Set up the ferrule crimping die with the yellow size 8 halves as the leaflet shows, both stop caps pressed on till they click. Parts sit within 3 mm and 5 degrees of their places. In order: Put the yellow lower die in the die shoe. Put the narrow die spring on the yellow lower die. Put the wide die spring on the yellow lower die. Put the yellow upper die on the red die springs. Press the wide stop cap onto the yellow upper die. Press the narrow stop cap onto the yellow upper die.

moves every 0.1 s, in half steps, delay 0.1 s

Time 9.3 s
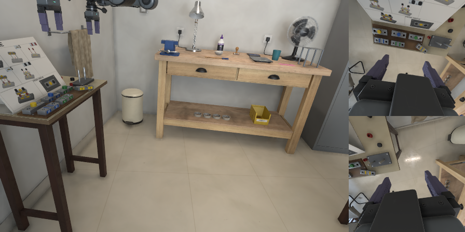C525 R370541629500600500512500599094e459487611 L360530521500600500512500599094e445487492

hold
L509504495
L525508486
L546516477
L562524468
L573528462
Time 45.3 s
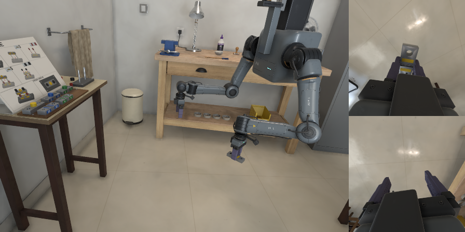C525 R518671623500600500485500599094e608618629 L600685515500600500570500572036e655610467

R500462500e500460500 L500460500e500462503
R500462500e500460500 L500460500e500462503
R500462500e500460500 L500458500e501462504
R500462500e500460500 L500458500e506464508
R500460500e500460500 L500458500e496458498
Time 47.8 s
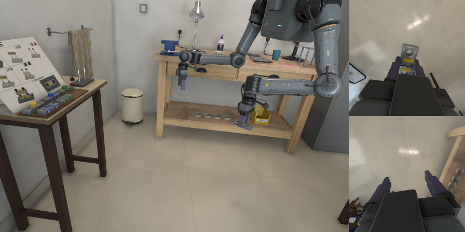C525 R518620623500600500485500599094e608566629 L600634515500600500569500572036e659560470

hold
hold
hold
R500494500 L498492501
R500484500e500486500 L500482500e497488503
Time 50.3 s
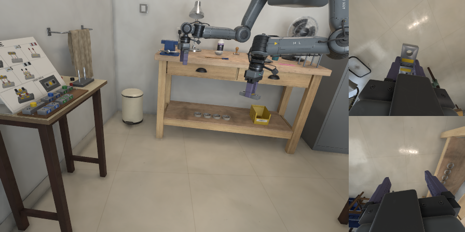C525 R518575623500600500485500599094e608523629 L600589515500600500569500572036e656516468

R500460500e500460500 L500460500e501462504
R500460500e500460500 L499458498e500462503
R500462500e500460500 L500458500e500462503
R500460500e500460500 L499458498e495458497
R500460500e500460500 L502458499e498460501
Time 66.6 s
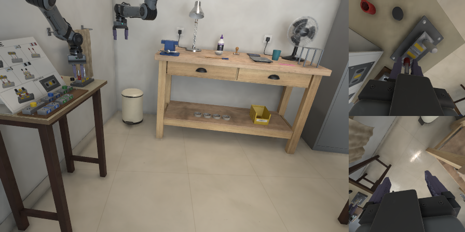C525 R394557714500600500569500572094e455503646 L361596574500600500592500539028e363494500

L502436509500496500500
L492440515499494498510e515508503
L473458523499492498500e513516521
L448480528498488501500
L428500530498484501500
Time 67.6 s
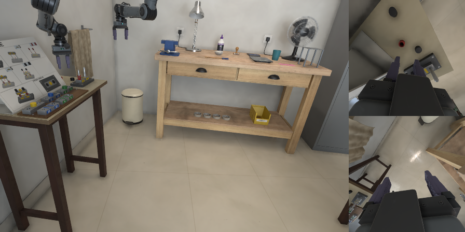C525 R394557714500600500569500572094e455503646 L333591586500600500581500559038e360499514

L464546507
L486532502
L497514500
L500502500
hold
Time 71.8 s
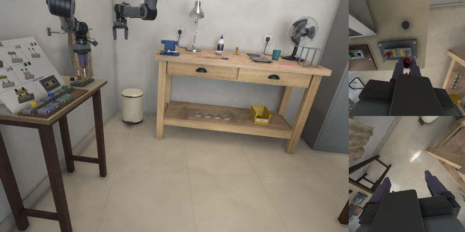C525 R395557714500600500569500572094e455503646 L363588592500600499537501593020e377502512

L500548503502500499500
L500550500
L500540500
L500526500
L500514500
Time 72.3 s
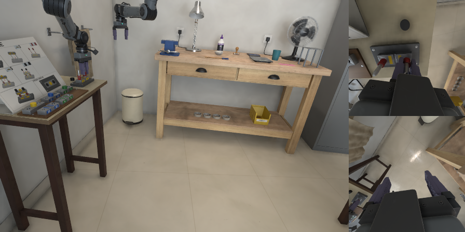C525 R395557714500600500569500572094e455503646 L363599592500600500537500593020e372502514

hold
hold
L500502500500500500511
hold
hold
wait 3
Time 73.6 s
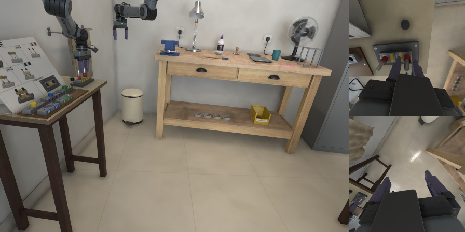C525 R394557714500600500569500572094e455503646 L363591592500600500537500593031e376502512

L495454473e536496477
L494472447499496498500e531488463
L493484424499488498500e526476444
L492494407498476501500e524466427
L491500397498464501500e529460423
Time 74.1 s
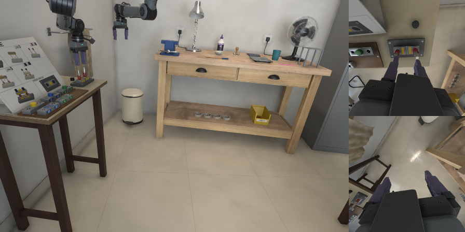C525 R395557714500600500569500572094e455503646 L362582581501600500533499594051e383499503

L491502397500452500500e538456428
L490504398500444500500e546456437
L490506398500440500500e552456447
L490508398500440500500
L490510398498440501500
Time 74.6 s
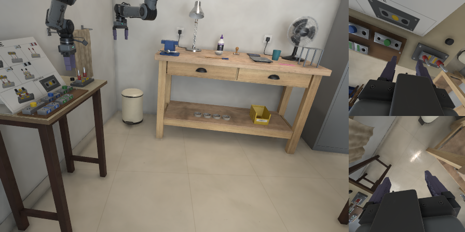C525 R395557714500600500569500572094e455503646 L359582553501600500487500599054e394487484

L490510398498440501500
L490512398500440500500
L491514400500440500500e546478495
L491514400498440501500
L490514398498440501500
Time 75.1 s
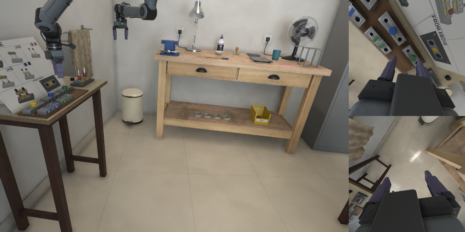C525 R395557714500600500569500572094e455503646 L356585524501600500434500575054e410479480

L490516398500440500500
L491518400500442500500
L491520400498444501500
L489522401498450501500e493506501
L491526406500462500500
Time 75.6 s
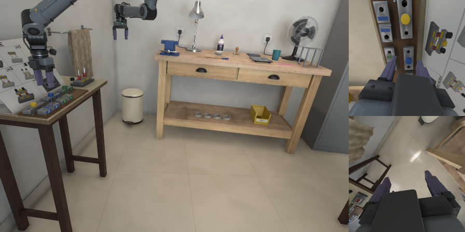C525 R394557714500600500569500572094e455503646 L353590496500600500404500528054e417479483

L489528410500476500500
L493528427500488500500
L494528453
L498522476
L498510491
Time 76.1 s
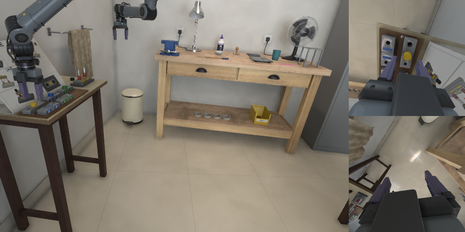C525 R394557714500600500569500572094e455503646 L350599474500600501400500507054e409482482

L502502499
hold
hold
hold
L500520500
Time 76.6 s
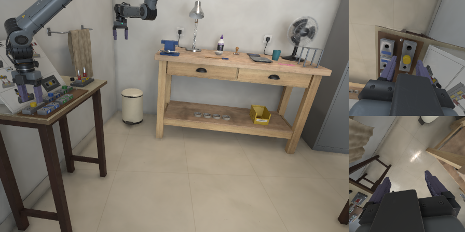C525 R394557714500600500569500572094e455503646 L350599474500600500400500507054e408482482

L500538500
L498540501498502501500
L498532501498502501460
L500518500500500500460
L499504498500500500460
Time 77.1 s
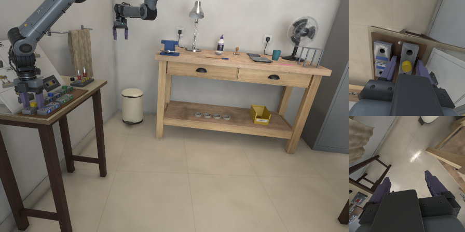C525 R395557714500600500569500572094e455503646 L350608474500600500400500508054e404485484

hold
hold
L500500500500500500460
L500500500500500500490
L500500500500500500490
L501496502500500500490
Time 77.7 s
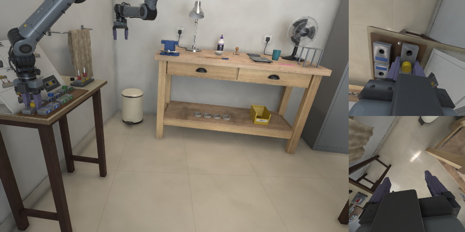C525 R395557714500600500569500572094e455503646 L350608474500600500400500508036e404485484

L501478507
L500456516500502500500
L501442538500516500500
L505436564500532500500e534468481
L506446579500552500500e520466475
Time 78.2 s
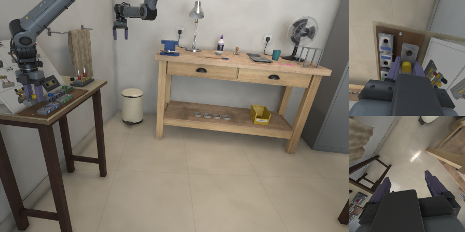C525 R395557714500600500569500572094e455503646 L351598480500600500401500517036e410482483

L508460580500568500500
L507470576502574499500
L506476571502576499500
L504480570500576500500
L507480570500574500500e461484473
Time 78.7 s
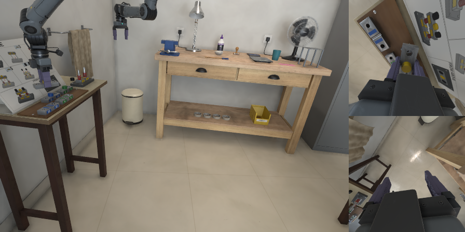C525 R394557714500600500569500572094e455503646 L353589503500600499439501579036e409474474

L507482573502574499500e451488476
L506484571502576499500e446494483
L505486574502576499500e443500488
L505488574500574500500e439506494
L507488573500574500500
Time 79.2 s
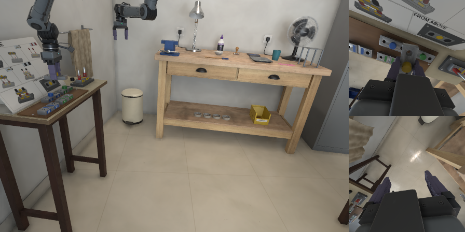C525 R395557714500600500569500572094e455503646 L355585524500600499507501600036e394473470

L507490573502574499500
L507490573502574499500
L505490574500576500500
L505492574500576500500
L507494573500574500500
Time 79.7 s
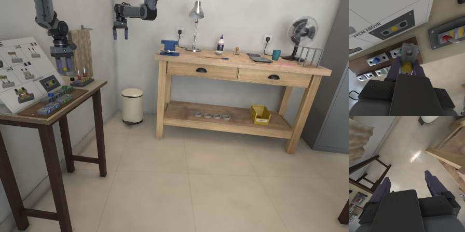C525 R395557714500600500569500572094e455503646 L357583542500600499567500574036e380477474

L506494571500574500500
L505494574502574499500
L506496581502574499500
L508496590500570500500
L509498594500554500500
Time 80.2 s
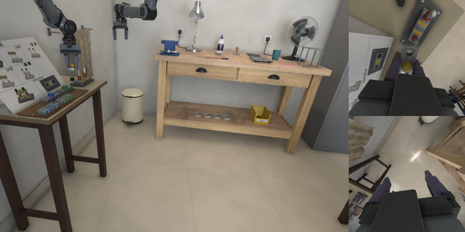C525 R394557714500600500569500572094e455503646 L360583566500600500600500505036e365489491

L510502592502534499500
L508504572502516499500
L505506549500506500500
L502502524
hold
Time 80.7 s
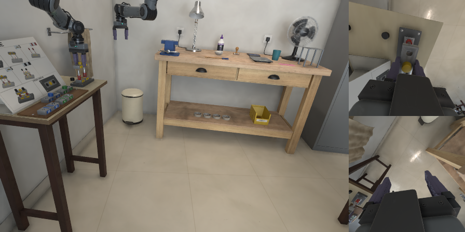C525 R395557714500600500569500572094e455503646 L362584583500600500599500488036e365497506

hold
L499498498
hold
L498504501
L499512498498498501500
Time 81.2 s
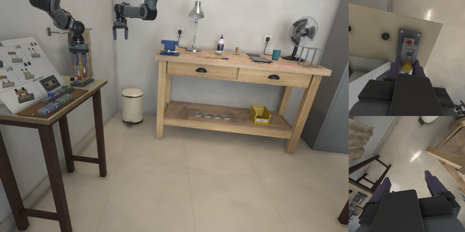C525 R395557714500600500569500572094e455503646 L362585583500600500599500488036e364497506

L499514498
L500514500
L498522501
L500532500
L500530500500500500500
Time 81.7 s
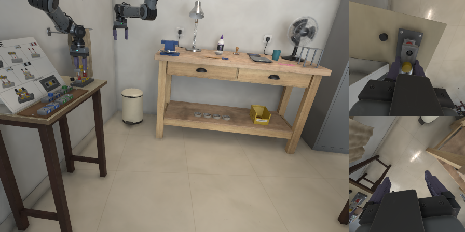C525 R395557714500600500569500572094e455503646 L362592583500600499599500489036e362497507

L500524500
L500512500
hold
hold
L500504500500500500511
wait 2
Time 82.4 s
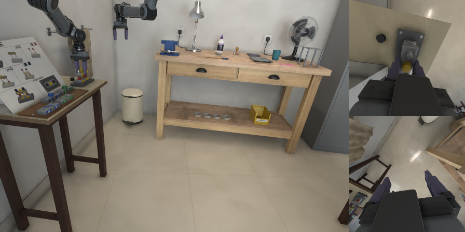C525 R394557714500600500569500572094e455503646 L362595583500600499599500489036e361497508

hold
L500502500
hold
L500488500
L500466500
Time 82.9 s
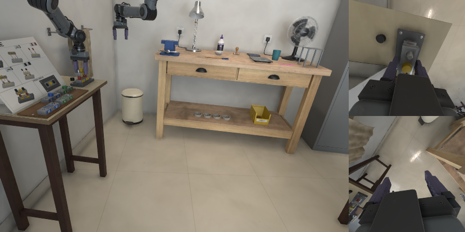C525 R395557714500600500569500572094e455503646 L362594583500600499599500488047e361497508

L496450501
L490448503
L473458515500500500495
L450478527
L432502537
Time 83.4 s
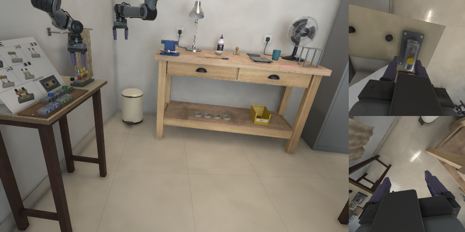C525 R395557714500600500569500572094e455503646 L356583587500600500599500489047e364499510

L430526538
L441548532
L457564524
L473566515501500502500
L487556506
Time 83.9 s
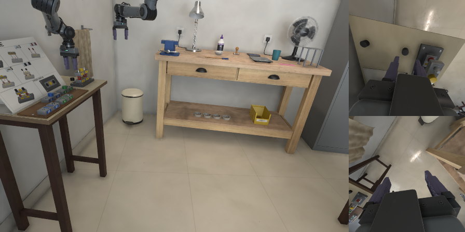C525 R394557714500600500569500572094e455503646 L341597595500600499599500489042e356500522

L496536501
L500514500
L500502500
hold
hold
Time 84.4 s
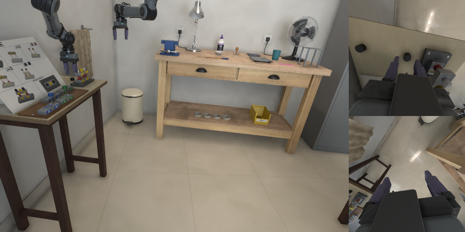C525 R394557714500600500569500572094e455503646 L341601595500600500599500489042e356500524

hold
L501520502
L503538500
L503540500
L500532500
L499518498
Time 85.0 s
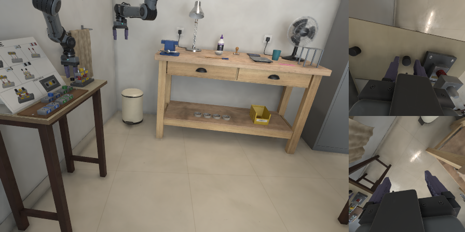C525 R395557714500600500569500572094e455503646 L341609595500600499599500488042e356500528

hold
L500500500
L500500500502500499460
L501500502502500499460
L500500500500500500460
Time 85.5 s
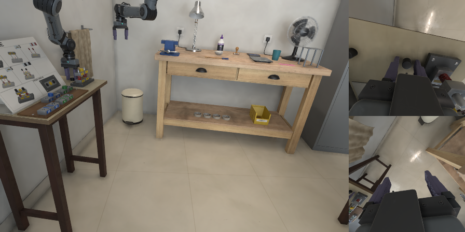C525 R394557714500600500569500572094e455503646 L341610595500600500599500489042e356500528

hold
hold
L500500500500500500468
hold
hold
L500496500
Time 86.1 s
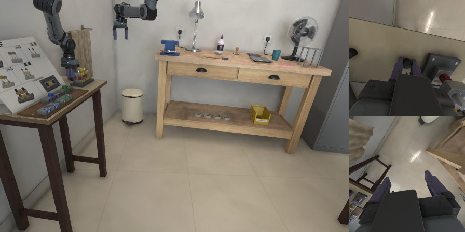C525 R394557714500600500569500572094e455503646 L341610595500600500599500489024e356500528

L502478499
L504456499
L510434497
L520420496
L539418496
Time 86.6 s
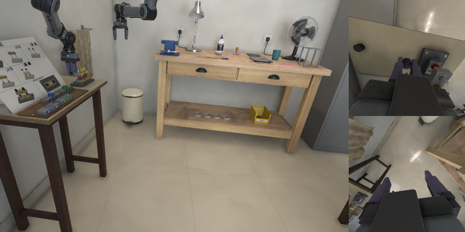C525 R394557714500600500569500572094e455503646 L343598595500600500599500489024e356500523

L554426493
L567444490
L570466490
L559490492
L543508495
